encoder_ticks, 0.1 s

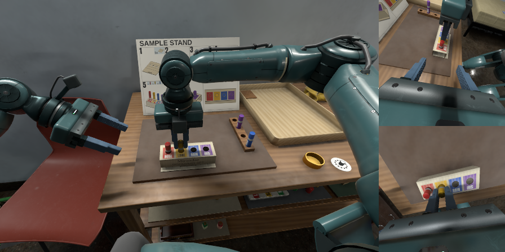R joints 102 33 -96 108 100 -88 86, 417 -100 83, 0 -1 -100, -22 -98 1, 15. L joints 61 37 -48 98 110 -80 132, 444 53 125, -17 -78 -60, -98 20 2, 75. Torso joints 252. Base. Head -18 40. Camera 110 -26 410, 73 -24 -64, -31 -95 0
3208,2423,954,3272,3183,1048,3030,15,2737,2473,1504,3163,3300,1132,3550,75,252,0,0,2048,1844,2503

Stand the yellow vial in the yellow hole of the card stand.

3202,2423,951,3274,3176,1053,3032,10,2737,2473,1504,3163,3300,1132,3551,75,252,0,0,2048,1845,2503
